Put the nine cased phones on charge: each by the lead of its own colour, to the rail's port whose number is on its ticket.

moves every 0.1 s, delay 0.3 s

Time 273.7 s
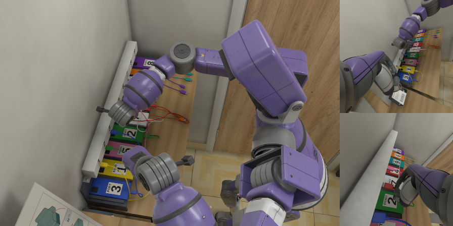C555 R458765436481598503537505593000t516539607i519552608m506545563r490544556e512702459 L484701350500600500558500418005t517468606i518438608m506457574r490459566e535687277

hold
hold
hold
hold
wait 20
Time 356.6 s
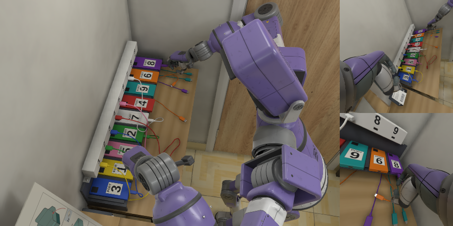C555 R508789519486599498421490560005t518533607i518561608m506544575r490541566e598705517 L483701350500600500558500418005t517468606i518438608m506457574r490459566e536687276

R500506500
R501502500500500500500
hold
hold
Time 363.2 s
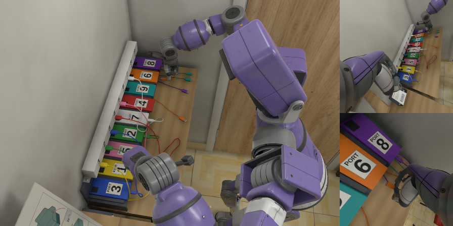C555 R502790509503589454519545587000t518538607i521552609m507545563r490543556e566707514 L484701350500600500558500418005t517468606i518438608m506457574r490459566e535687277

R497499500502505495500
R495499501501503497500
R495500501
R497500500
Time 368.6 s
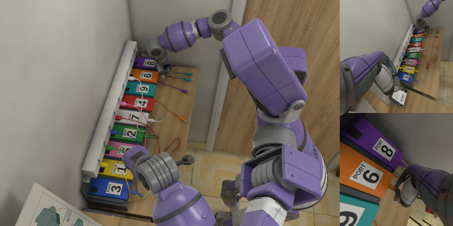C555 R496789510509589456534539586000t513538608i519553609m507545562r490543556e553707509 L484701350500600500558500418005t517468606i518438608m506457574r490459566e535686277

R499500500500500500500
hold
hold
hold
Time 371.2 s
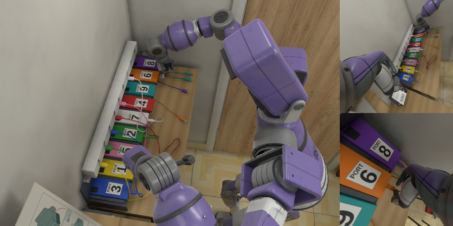C555 R497787511511589456531539587006t518532607i518561608m507543574r490540566e555706510 L484701350500600500558500418005t517468606i518438608m506457574r490459566e536686277

R505474497502462504500t497501500
R505475496502458505500t496501500e527490509
R505478496501458506500t495501500e531492509 L500500500
R504484496500458506500e531496508
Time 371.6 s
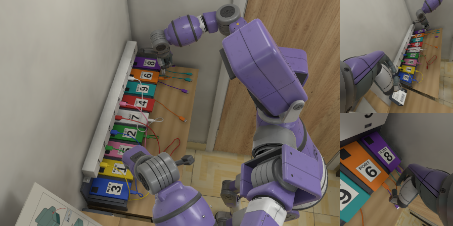C555 R498778512519591464501537593006t523531606i518561608m507543574r490540566e561703512 L483701350500600500558500418005t517468606i518438608m506457574r490459566e536686277

R503492496499458506500e529501506
R503495496498458506500
R505498496497459505500
R508501496496458505500
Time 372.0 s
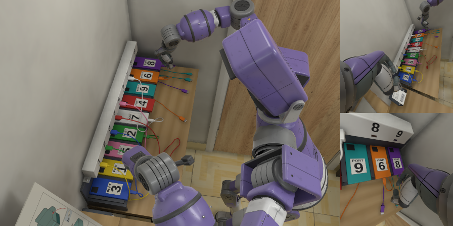C555 R500769511529594482442532575005t518533607i518561608m507543574r490540566e573700516 L484701350501600500558500418005t517468606i518438608m506457574r490459566e535687277

R509501496495458505500
R511506497494458504500
R511512497494458503500
R509520497494458502500
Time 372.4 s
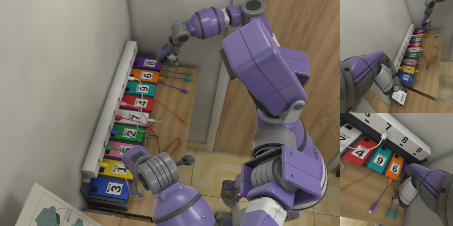C555 R503768509527596498405527517005t517533607i518561608m507543574r490540566e587702518 L483701350500600500558500418005t517468606i518438608m506457574r490459566e535686277

R508528497494457501500
R507533497494459500500e476505498
R507535497495461499500e470506497
R505534497496466499500
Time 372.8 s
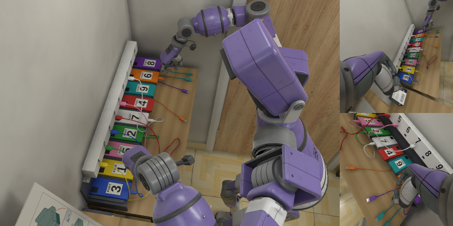C555 R506773508523597504410523463005t517533607i518561608m507543574r490540566e588703518 L484701350500600500558500418005t517468606i518438608m506457574r490459566e535686277

R504531498497475499500
R503524499497485500500
R502518499498493500500
R500510500
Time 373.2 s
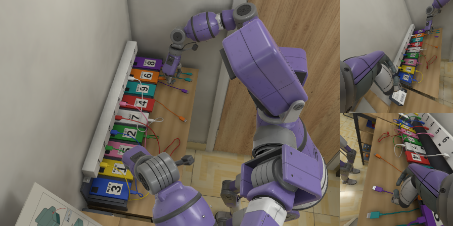C555 R509788507520598509444519419005t517533607i518561608m507543574r490540566e576706516 L483701350501600500558500418005t517468606i518438608m506457574r490459566e535686277

R500505500500499501500
R500502500
Rr500500501
hold
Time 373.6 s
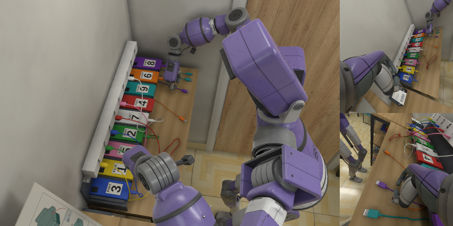C555 R510796507519598508457516411005t517533607i518561608m507543574r490540566e571710515 L484701350500600500558500418005t517468606i518438608m506457574r490459566e535686277

hold
R501501500499500500500
R503502499498500500500
R507505498496501501500
R510507497495501502500
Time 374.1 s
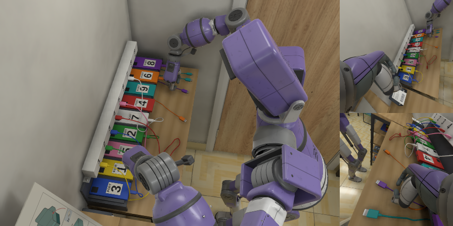C555 R510796507518598508457515411004t517533607i518561607m507543574r490540566e571710515 L484701350500600500558500418005t517468606i518438608m506457574r490459566e535686277

R510508497494501502500
R509509496495501502500
R506510498497501501500
R502509499
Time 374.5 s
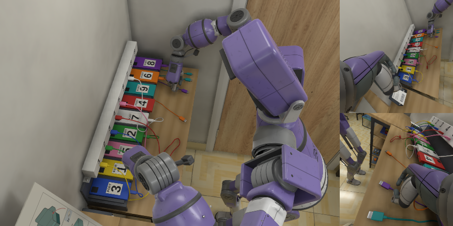C555 R513799505516599501456508411004t517533607i518561607m507543574r490540567e574711515 L484701350500600500558500418005t517468606i518438608m506457574r490459566e535686277

R500507499
R500504500
R500501500500500501500
hold
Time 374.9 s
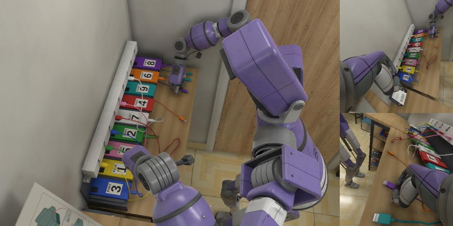C555 R515803504515599498455505411004t517533607i518561607m507543574r490540567e574713515 L484701350500600500558500418005t517468606i518438608m506457574r490459566e535686277

hold
Rt500502500i500498501
Rt500504500i500495501
Ri500495500
Rt500503500i501495500
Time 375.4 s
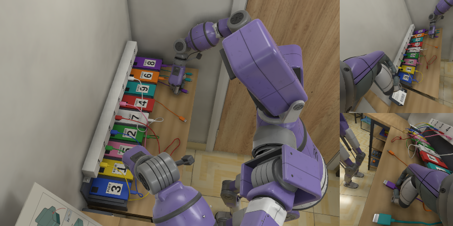C555 R515803504514599498455505411004t517533607i518561607m507543574r490540567e574713515 L484701350500600500558500418005t517468606i518438608m506457574r490459566e535686277

Ri501495500
Rt500501500i501495500
R500501500t500502500i500498500
Rt500501498i500497498r500500499
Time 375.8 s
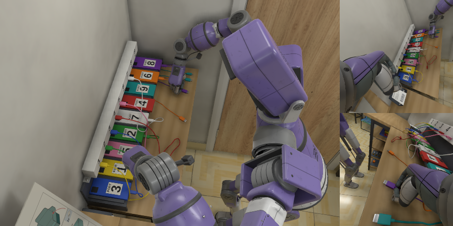C555 R515803504514599498455505411000t517537607i519556608m507543574r490540567e574713515 L484701350500600500558500418005t517468606i518438608m506457574r490459566e535686277

R501502501t501505497i501494497m500500497r500500497
Rt501504498i501495498
R500501500m500500497r500500497
Rm500500497r500500497
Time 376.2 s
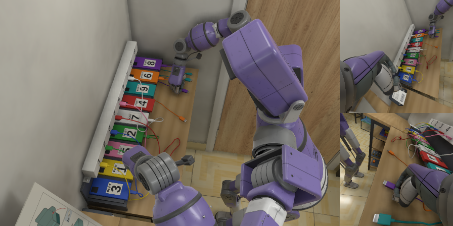C555 R515803504514599498455505411000t517537606i519553608m507543574r490540565e574713515 L484701350500600500558500418005t517468606i518438608m506457574r490459566e535686277

hold
R501502500m500500497r500501498
hold
hold
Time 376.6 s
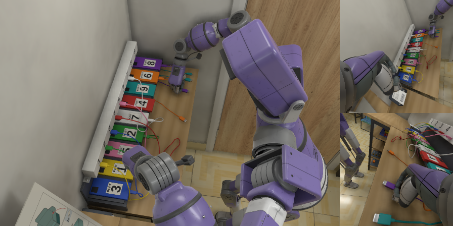C555 R515803504514599498455505411000t518537606i519552608m507543570r490540562e574713515 L484701350500600500558500418005t517468606i518438608m506457574r490459566e535686277

R501501500
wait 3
R500500500m500500501
R500499500
R500496500501500499500m500500502r500500501
R500491500503500498500
R499483500503502498500
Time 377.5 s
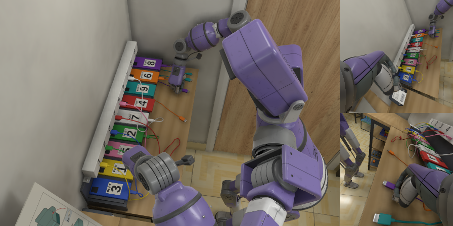C555 R515803504514599498455505411000t518537607i519552608m507543568r490541561e574713515 L484701350500600500558500418005t517468606i518438608m506457574r490459566e535686277

R497477500504506498500
R494471500503513498500
R491467500502519498500
R489462500502524499500
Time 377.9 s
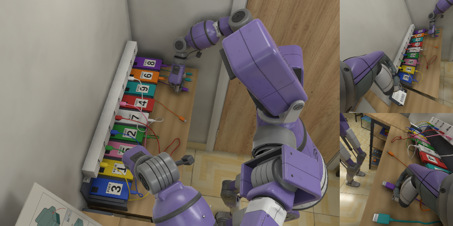C555 R515798505517599502453509412000t518537607i519552608m507543570r490541562e577710516 L483701350500600500558500418005t517468606i518438608m506457574r490459566e535686277

R489461500501528499500
R488460500501531499500
R488462500500531499500t501505497i501495497
R487467501500531499500
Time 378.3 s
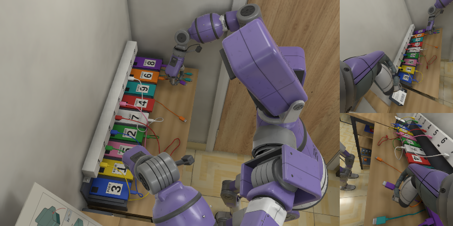C555 R511785504519598501433514427000t518537607i519552608m507543570r490541562e583706517 L484701350500600500558500418005t517468606i518438608m506457574r490459566e535686277

R488474501499531500500t501507496i501493496m500500499r500500499
R488484500499531502500
R488492500500531503500
R488497499500531504500t500509496i501492495m500501498r500500499
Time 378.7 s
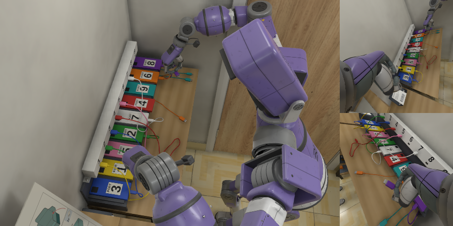C555 R506769505519598493408515464000t518537607i520552608m507543570r490541562e590703517 L484701350500600500558500418005t517468606i518438608m506457574r490459566e535686277

R489499499500531504500
R489500500501532504500t501510495i502491494r500500498
R488500500501531504500t501511494i502490493m500500499
R488500499501531503500
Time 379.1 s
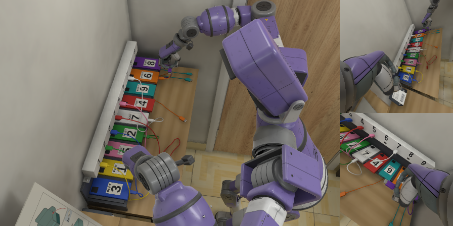C555 R501764504510598486401511509000t518538607i519552608m507544568r490541561e593702517 L484701350500600500558500418005t517468606i518438608m506457574r490459566e535686277

R488500499502531502500t502512493i503488492m500500498r500501499e476498500
R488501499502531501500
R487501500501532502500t502513492i503487491r500501499
R488504499501532501500
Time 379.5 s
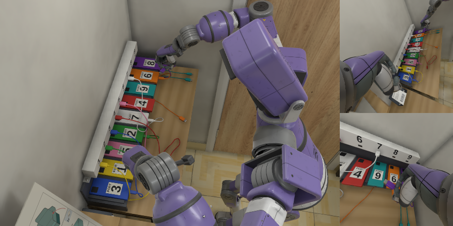C555 R495764504498599485415506553000t517538607i519552608m507544567r490541559e590703518 L484701350500600500558500418005t517468606i518438608m506457574r490459566e535686277

R488503499501532500500t502514491i503486490m500500499r500500499
R487503499501531500500
R487503499500530500500e461499489
R487503499500528500500t502515491m500501498r499501499
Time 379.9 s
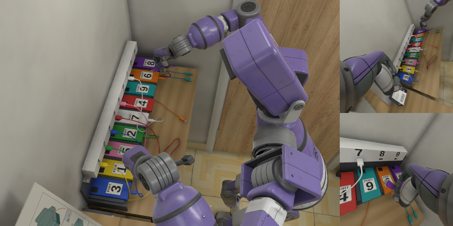C555 R490765504490599490448503585000t517538607i519552609m507544565r490543558e577703517 L484701350500600500558500418005t517468606i518438608m506457574r490459566e535686277

R486503500501527500500
R483504500501524499500
R481504501500519500500
R481503502500514500500
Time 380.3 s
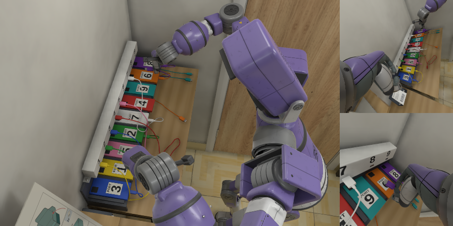C555 R483766504486599497495503600000t518538607i519552609m507545563r490543557e556703511 L484701350500600500558500418005t517468606i518438608m506457574r490459566e535686277

R484502502500510500500
R488502502501506500500t502513492i503487491r500500499
R493502501501503500500t501512493i502488492
R497500500500502500500t501507496i502492495
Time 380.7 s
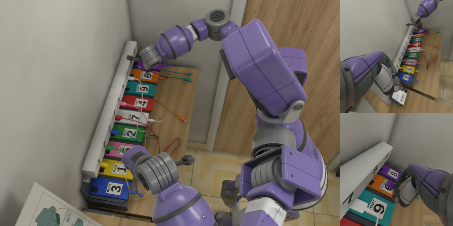C555 R477768505486599500520503598000t518538607i519552609m507545562r489543556e547705506 L483701350500600500558500418005t517468606i518438608m506457574r490459566e535686277

hold
R500500501
hold
hold
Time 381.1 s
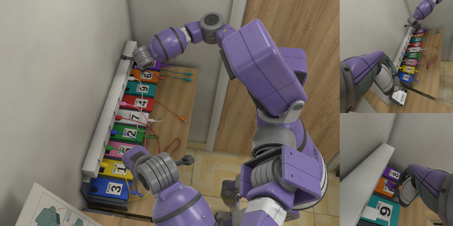C555 R473768505487599502527502596000t518538607i520552609m507545562r489543555e543706503 L483701350500600500558500418005t517468606i518438608m506457574r490459566e535686277

hold
R499500499
R497500499498500501500
R496499500497499501500
R496499500497499501500
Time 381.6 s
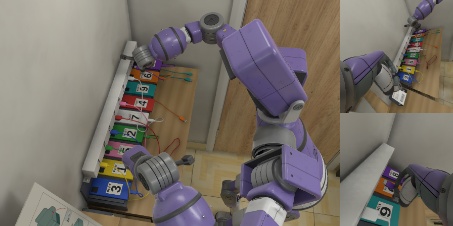C555 R473768506487599501527502596000t518538607i521552609m507545562r489543555e543706502 L484701350500600500558500418005t517468606i518438608m506457574r490459566e535686277

R495499500
R495500500499500500500
R496500501
hold
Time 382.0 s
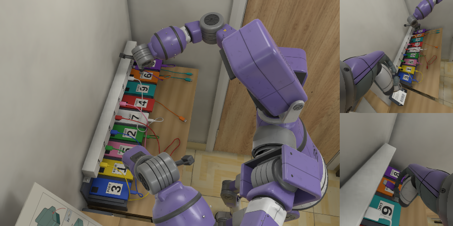C555 R471768505486599498526506596000t518538607i521552609m507545562r489543555e543706503 L484701350500600500558500418005t517468606i518438608m506457574r490459566e535686277

R499500500
R499500499
R499500499
hold
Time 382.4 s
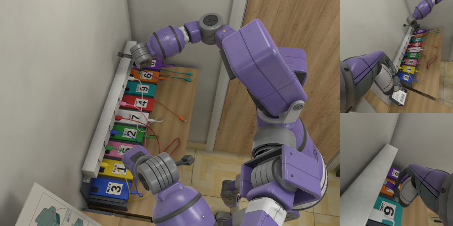C555 R470768506486599497526507596000t518538607i521552609m507545562r489543555e542706502 L484701350500600500558500418005t517468606i518438608m506457574r490459566e535686277

R498498500
R499496501500499500500e499494500
R499495501500499499500t501508496
R499495501500499499500t501510495i500491494
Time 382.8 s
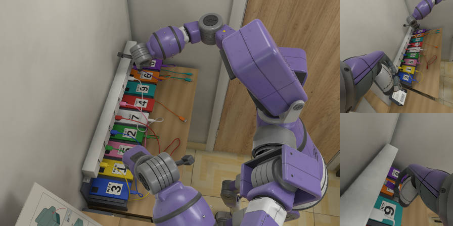C555 R470768505486599497526507596000t518538607i521552609m507545562r489543555e542706502 L484701350500600500558500418005t517468606i518438608m506457574r490459566e535686277

R499495500500498499500t501511494i500489493
R500494501499498499500t502513493i501488492
R500496501t502509495i502492494
R500498501t502508496i502492495
